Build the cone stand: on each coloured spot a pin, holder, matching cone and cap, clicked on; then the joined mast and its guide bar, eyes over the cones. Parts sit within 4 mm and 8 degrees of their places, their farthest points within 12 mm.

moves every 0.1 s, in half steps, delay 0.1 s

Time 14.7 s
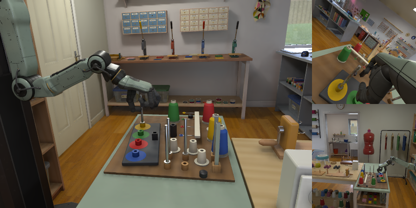C518 R489575461516599501599484502018t522530629i523582630m508553590r487548580e371549475

R555470414499486506500
R554472417499488503500
R554472417499488503500
R554472417498486504500
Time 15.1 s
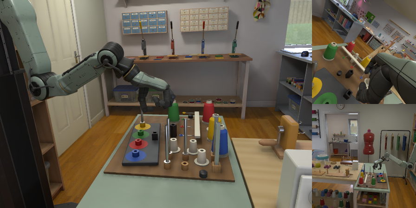C518 R502569442512599503598487513018t522530629i523582630m508553590r487548580e392546465

R555470414498486504500
R554472417499488503500
R548474426499490503500
R539480437498490501500
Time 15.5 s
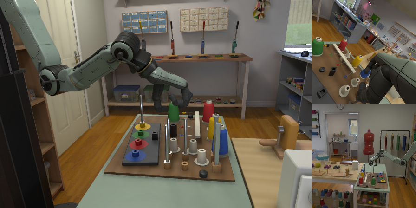C518 R514563424509600503597491524018t522530629i523582630m508553590r487548580e411537451

R527492455498494501500
R516506474498496501500
R508512490
R503508498
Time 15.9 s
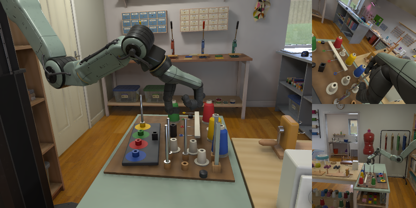C518 R521561413507600503595493529018t522530629i523582630m508553590r487548580e420530443

hold
R498502501
hold
hold
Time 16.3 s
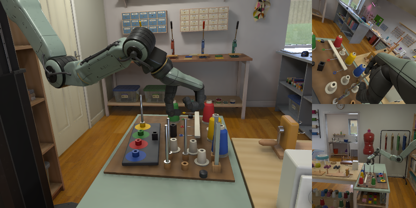C518 R521562413507600503595492529018t522530629i523582630m508553590r487548580e420530443

hold
R500514500t500503500i500497500
R500530500499500498500t500505500i500495500
R500538500
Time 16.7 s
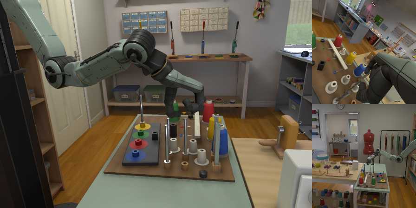C518 R521564413507600503595492529016t522532629i523581630m508553590r487548580e420530443

R500538500i501496500
R500528500
R500516500t500501500
Rt500499499i500498499m500500499
